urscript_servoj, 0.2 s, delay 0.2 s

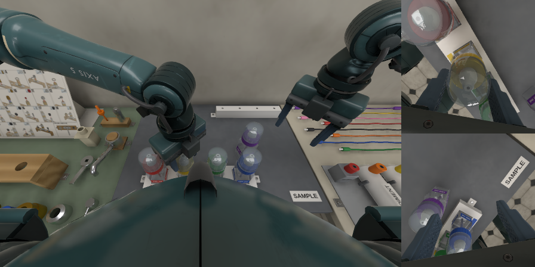R joints 110 66 -95 131 -75 95 -70, 328 -240 208, 0 0 -100, -71 -71 0, 78. L joints 107 23 -100 129 -80 78 -31, 281 43 151, 1 0 -100, 70 -71 1, 54. Torso joints 362. Base. Head 0 52. Camera 104 0 483, 62 0 -79, 0 -100 0
servoj([1.9204, 1.1465, -1.6527, 2.2848, -1.3068, 1.6569, -1.2153]) # right
rq_move(75) # right
servoj([1.8736, 0.4025, -1.7528, 2.2593, -1.3996, 1.3531, -0.5481]) # left
rq_move(131) # left
set_torso([0.362])
set_base([0.000, 0.000, 0.0000])
set_head([-0.0008, 0.9063])

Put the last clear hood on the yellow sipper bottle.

servoj([1.9208, 1.1464, -1.6524, 2.2839, -1.3058, 1.6575, -1.2158]) # right
servoj([1.8697, 0.4008, -1.7565, 2.2583, -1.4053, 1.3505, -0.5469]) # left
rq_move(137) # left
set_head([-0.0027, 0.9052])
